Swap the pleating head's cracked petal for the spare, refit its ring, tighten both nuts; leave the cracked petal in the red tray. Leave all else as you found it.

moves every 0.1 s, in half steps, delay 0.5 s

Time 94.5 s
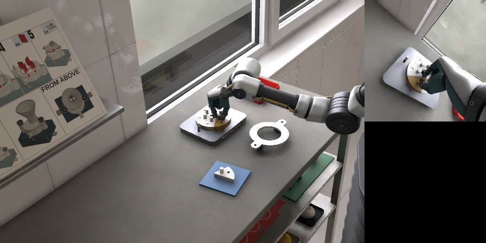C536 R520728578500600500424500565003t515534625i516560626m506543575r490540566l478539559e607695523

Rt501516495i502485495m500500497r500500497l501501497
Rm500500497r500500497
Rt502515495m500500497l501501498
Ri503485494m500500497r500500497l500500498
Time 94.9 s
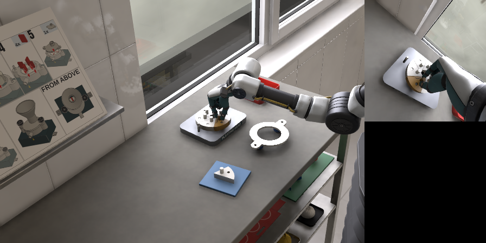C536 R520728578500600500424500565001t515535625i516558626m506543574r490540565l478539559e607695523

hold
R502488497m500500497r500501497l500500498
R502474497
R501462498m500500497r500501498l500501498
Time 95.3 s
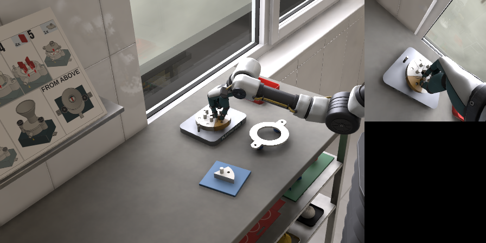C536 R520728578500600500424500565000t515536624i516557626m506544570r490540562l479540555e607695523

R503458499
R508454507
R517452519m500501498r500501499l500501499
R531452539
